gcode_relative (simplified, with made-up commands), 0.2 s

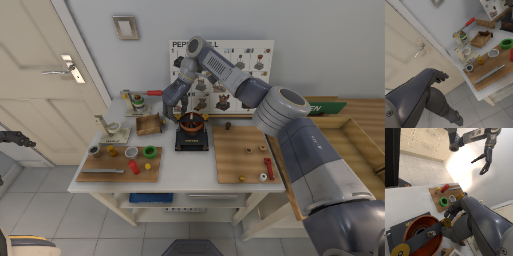R 547 59 155, 0 -1 -100, -59 81 -1, 22, tips 15 26 124, 24 63 125, 6 62 126, -10 40 66, -21 39 60. L 328 479 197, 0 0 -100, -100 0 0, 96, tips 15 12 123, 21 -106 124, 4 -106 125, -13 -107 122, -28 -104 102. Base. Head 0 49. Camera 112 2 582, 66 0 -75, 0 -100 0

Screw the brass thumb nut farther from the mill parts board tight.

T1 G91 G1 X0.4 Y0.5 Z0.5 A-0.1 B0.1 C-7.6 S17.6
T1 M100 (index) 0.0 -2.9 0.0
T1 M100 (middle) 0.0 -3.1 0.1
